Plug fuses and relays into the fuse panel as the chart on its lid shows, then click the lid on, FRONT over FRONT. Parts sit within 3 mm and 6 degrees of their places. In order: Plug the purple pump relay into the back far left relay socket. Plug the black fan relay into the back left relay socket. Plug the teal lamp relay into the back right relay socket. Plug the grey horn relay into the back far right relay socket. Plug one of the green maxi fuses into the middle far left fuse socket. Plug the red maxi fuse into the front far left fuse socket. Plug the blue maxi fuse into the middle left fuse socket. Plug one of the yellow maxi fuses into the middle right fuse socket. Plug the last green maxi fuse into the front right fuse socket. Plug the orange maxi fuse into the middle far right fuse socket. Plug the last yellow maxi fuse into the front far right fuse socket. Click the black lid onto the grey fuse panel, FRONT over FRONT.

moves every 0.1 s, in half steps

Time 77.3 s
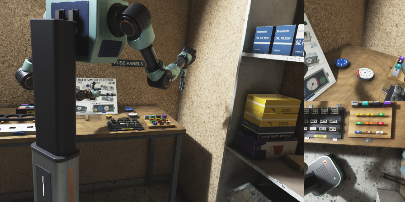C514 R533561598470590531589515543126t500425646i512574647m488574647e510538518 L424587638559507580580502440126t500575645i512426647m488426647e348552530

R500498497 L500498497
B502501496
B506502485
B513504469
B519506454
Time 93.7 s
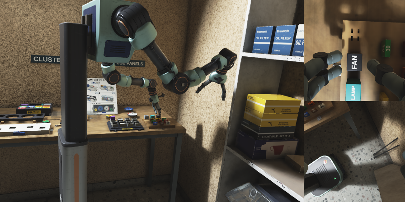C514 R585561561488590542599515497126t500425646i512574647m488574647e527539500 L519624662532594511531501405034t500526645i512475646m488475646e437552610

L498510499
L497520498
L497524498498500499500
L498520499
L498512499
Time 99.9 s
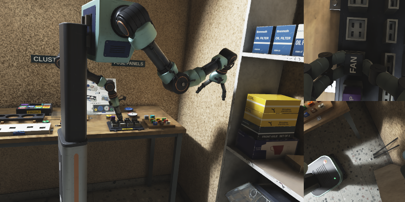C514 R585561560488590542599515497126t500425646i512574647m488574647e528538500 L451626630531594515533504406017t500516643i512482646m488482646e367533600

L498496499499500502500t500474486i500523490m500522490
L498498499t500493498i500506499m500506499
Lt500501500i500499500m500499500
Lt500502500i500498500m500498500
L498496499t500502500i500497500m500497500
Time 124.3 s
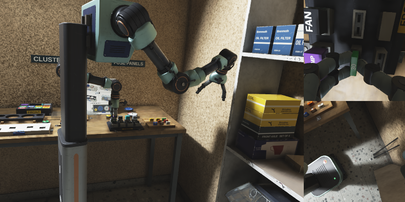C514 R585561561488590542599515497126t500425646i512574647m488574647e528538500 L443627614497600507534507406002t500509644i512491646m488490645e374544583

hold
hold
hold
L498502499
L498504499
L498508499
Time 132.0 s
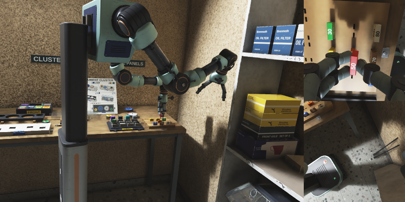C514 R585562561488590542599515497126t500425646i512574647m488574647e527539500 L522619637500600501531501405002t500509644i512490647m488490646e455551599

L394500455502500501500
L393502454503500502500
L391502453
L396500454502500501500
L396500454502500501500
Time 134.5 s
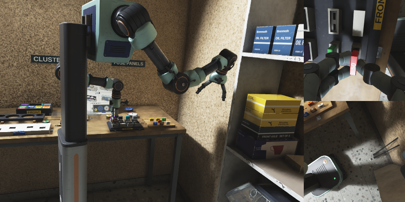C514 R585562561488590542599515497126t500425646i512574647m488574647e527538500 L446624605497600508534509406002t500509644i512490647m488490646e378546568

L498510499
L498510499
L498510499
L498512499
L498514499500498500500t500464474i500535477
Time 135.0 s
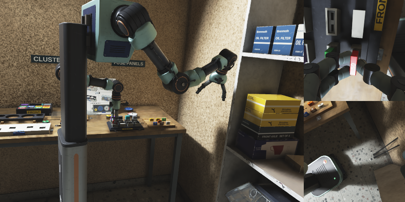C514 R585561560488590542599515497126t500425646i512574647m488574647e527538500 L446626605497600509534509406002t500509644i512490647m488490646e378546568

L498516499
L498518499
L498520499t500463472i500533480m500532481
L497524500
L497528500
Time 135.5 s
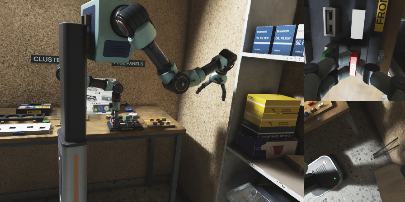C514 R585561560488590542599515497126t500425646i512574647m488574647e527538500 L446628605497600509534510407001t500508644i512490646m488489646e379547568

L499500502500500500500
hold
L499502502
hold
R497498498
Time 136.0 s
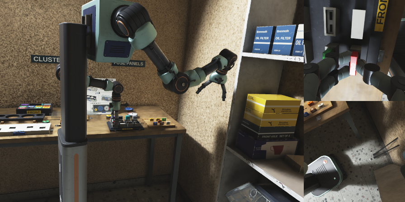C514 R585561560488590542599515497126t500425646i512574647m488574647e528538500 L446627605497600509534510407001t500508644i512490646m488489646e379547567

hold
L499502502498500499500t500469479i500528485m500527486
L497502500t500487494i500511496m500511496
L498504499t500501500i500499500m500499500
Lt500502500i500498500m500498500
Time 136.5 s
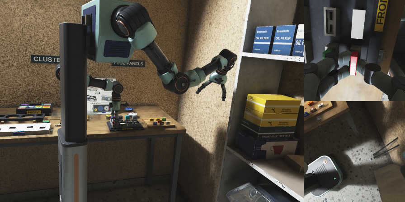C514 R585562560488590542599515497126t500425646i512574647m488574647e527538500 L446627605497600509534509407005t500510644i512488647m488488647e379546568

Lt500503500i500497500m500497500
L497500500i500498500m500497500
L498492499t500502500i500498500
L500472500i500498500m500498500
L504456501t500501500i500497500
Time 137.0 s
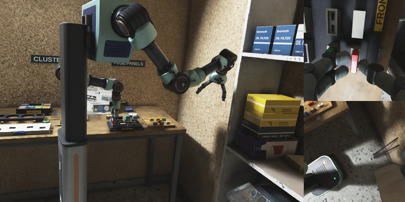C514 R585562560488590542599515497126t500425646i512574647m488574647e527538500 L447624605497600508534509407011t500514644i512486647m488485646e378546568

L532458510498502499500t500502501i500497500m500499500
L565472519t500503501m500499500
L593484528497502500500t500503501
L599496530496500499500t500503500m500499500
L603498531496502499500t500502500
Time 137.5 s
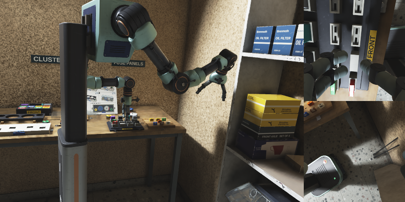C514 R585562561488590542599515497126t500425646i512574647m488574647e527538500 L467620611498600506533506406017t500517645i512483647m488483646e394555572

L601498529497502498500
L600498528497502498500
L601498529
L603498531497502498500
L599498530
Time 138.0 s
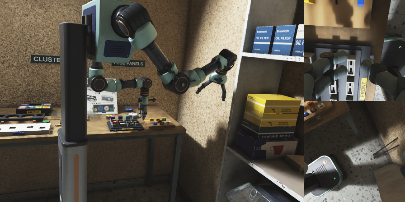C514 R585562560488590542599515497126t500425646i512574647m488574647e527539500 L494620619499600502532503405018t500518645i512483647m488483646e422560579

L600500531497500498500
L595504528497500498500
L568516521497502498500
L542528513
L517522504
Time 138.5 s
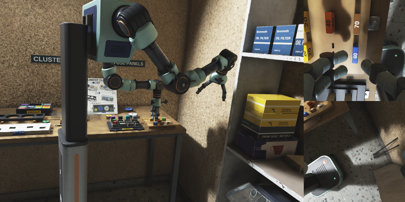C514 R585562561488590542599515497126t500425646i512574647m488574647e527539500 L513624625499600500531500405018t500518645i512483647m488483646e442557587

L503506500
hold
hold
L498510499
L498522499
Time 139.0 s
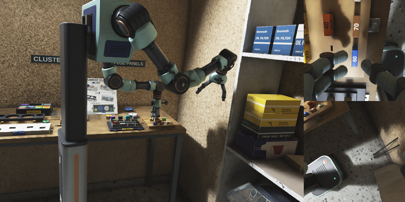C514 R585562560488590542599515497126t500425646i512574647m488574647e527539500 L513626625500600500531500405018t500518645i512483647m488483646e443557587

L497526498
L497522498
L498514499
hold
hold
Lt500497500i500505499m500504500
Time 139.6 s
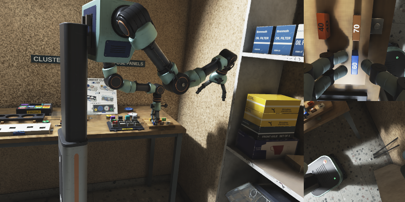C514 R585562560488590542599515497126t500425646i512574647m488574647e527539500 L513630625500600500531500405017t500518645i512483647m488483646e444557588

Lt500496500i500506499m500505500
Lt500496500i500506500
Lt500496500i500505500m500505500
Lt500496500i500504500m500505500
Lt500498500i500505500m500505500
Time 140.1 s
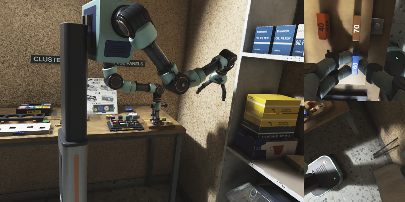C514 R585562560488590542599515497126t500425646i512574647m488574647e527539500 L513630625500600500531500405006t500513646i512490647m488489647e444557588

Lt500493497i500506497m500506497
Lt500477487i500518491m500518491
Lt500464474i500529482m500528483
Lt500461471i500531480m500531481
L497494498i500532480m500531481
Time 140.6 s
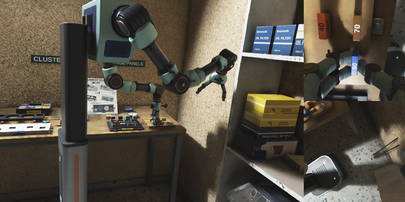C514 R585562561488590542599515497126t500425646i512574647m488574647e527539500 L513630625500600500531500405002t500510644i512491646m488491646e444557588

L497472498t500463473
L494452498
L475448494
L447458492502500501500
L418474489503500502500
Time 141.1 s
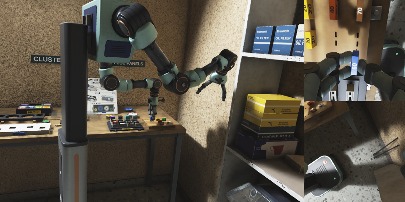C514 R585562560488590542599515497126t500425646i512574647m488574647e527539500 L506620624500600501531501405002t500510644i512491646m488491646e437559586

L399490488504500501500
L390498486504500501500
L388500485503500502500
L389500484503498502500
L391500485505498503500
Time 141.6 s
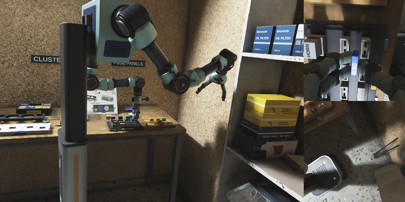C514 R585562560488590542599515497126t500425646i512574647m488574647e527539500 L477620621499600505532505405002t500510644i512491646m488491646e409559582

L393500486505500503500
R498498499 L397500487504500501500
L413506488
L440512492502500501500
L469510495
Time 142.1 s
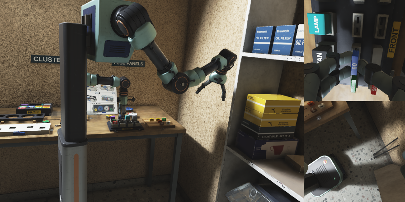C514 R585561561488590542599515497126t500425646i512574647m488574647e527538500 L455621618498600508531508405002t500510644i512491646m488491646e385551583

hold
hold
hold
hold
hold
